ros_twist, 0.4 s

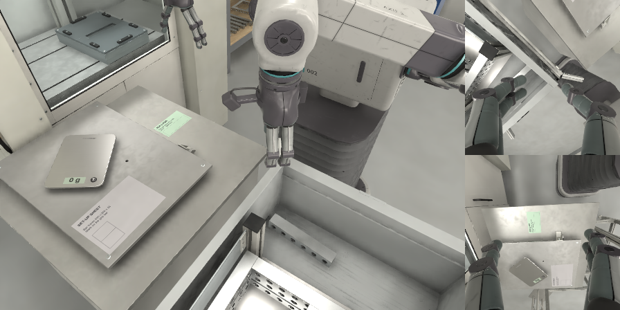R 334 -420 1053, 0 0 -100, 0 100 0, 126, tips 0 -75 146, 12 74 147, -12 74 147. L 628 60 1114, -10 -4 -99, -75 -65 10, 56, tips 0 40 146, 12 -33 147, -12 -33 147. Camera 1008 244 1529, -56 -40 -73, -58 81 0

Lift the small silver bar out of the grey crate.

right_twist: {linear: {x: 0.000, y: 0.000, z: 0.000}, angular: {x: 0.00, y: 0.00, z: 0.00}}
right_gripper: {position: 0.126}
right_thumb: {thumb_x: 0.000, thumb_y: 0.000, thumb_z: 0.000}
right_index: {index_x: 0.000, index_y: 0.000, index_z: 0.000}
right_middle: {middle_x: 0.000, middle_y: 0.000, middle_z: 0.000}
left_twist: {linear: {x: 0.054, y: 0.110, z: -0.008}, angular: {x: -0.08, y: 0.08, z: -0.70}}
left_gripper: {position: 0.043}
left_thumb: {thumb_x: 0.000, thumb_y: -0.017, thumb_z: -0.003}
left_index: {index_x: 0.000, index_y: 0.008, index_z: -0.003}
left_middle: {middle_x: 0.000, middle_y: 0.008, middle_z: -0.003}
